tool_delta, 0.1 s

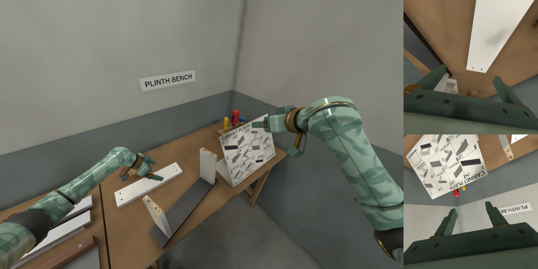R 225 265 409, -23 57 79, -96 -1 -27, 66. L -235 580 443, 47 83 30, -53 -1 85, 109. Base. Head 9 38. Camera 695, 0 61 79, 100 0 0

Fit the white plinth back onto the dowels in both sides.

R500500500 L541516505498494497500 B500500500 E501500
